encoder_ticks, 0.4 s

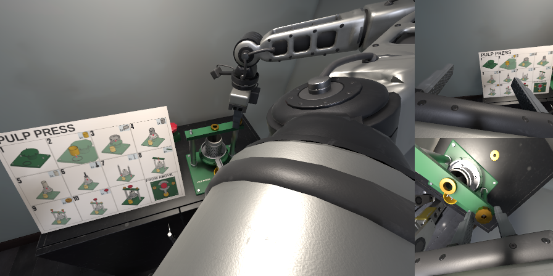R joints 62 116 -77 126 -87 73 -3, 226 -466 200, -1 0 -100, 23 -97 0, 39. L joints 38 53 -10 138 -110 70 0, 425 150 424, 69 -61 -39, -72 -63 -30, 110. Torso joints 483. Base. Head -57 47. Camera 83 -67 556, 37 -57 -73, -84 -54 0
2749,3366,1171,3478,1053,2876,2018,39,2483,2654,1935,3621,800,2844,2051,110,483,0,0,2048,1398,2582

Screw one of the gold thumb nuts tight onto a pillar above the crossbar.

2763,3365,1161,3478,1050,2881,1462,39,2484,2654,1934,3621,800,2845,2052,110,483,0,0,2048,1398,2582
